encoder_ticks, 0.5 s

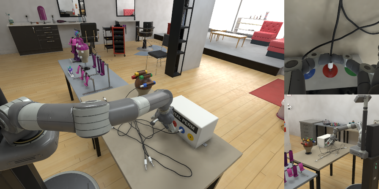R joints 47 72 71 86 -90 63 -83, 761 -31 58, 30 15 -94, -19 98 9, 0, tips 0 -14 157, 30 114 166, 0 8 160, -30 114 166. Torso joints 710. Camera 346 -621 724, 32 79 -52, 93 -36 3
2584,2870,2853,3030,1023,2766,1104,0,0,-14,157,30,114,166,0,8,160,-30,114,166,710

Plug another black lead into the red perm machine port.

2574,2872,2852,3014,1026,2769,1096,0,0,-11,156,30,113,166,0,2,157,-30,114,165,710
